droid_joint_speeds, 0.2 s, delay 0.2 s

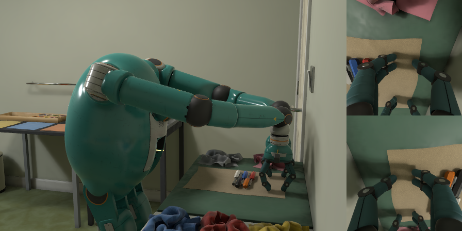R joints 80 24 -68 52 78 -84 -137, 566 -79 840, -3 0 -100, -100 0 3, 32, tips 0 -25 146, 12 24 147, -12 24 147. L joints 77 20 -59 51 -112 89 43, 565 66 839, -2 0 -100, 100 0 -2, 32, tips 0 25 145, 12 -24 146, -12 -24 147. Torso joints 486. Base. Camera 572 -1354 1299, -27 95 -17, 96 27 -1

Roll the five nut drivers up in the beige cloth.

[0.00, -0.02, 0.00, -0.03, -0.01, 0.01, -0.01, 0.75, 0.000, 0.000, 0.000, 0.000, 0.000, 0.000, 0.000, 0.000, 0.000, -0.01, 0.00, 0.00, -0.01, 0.00, -0.01, 0.00, 0.74, 0.000, 0.000, 0.000, 0.000, 0.000, 0.000, 0.000, 0.000, 0.000, 0.000, 0.000, 0.000, 0.00]
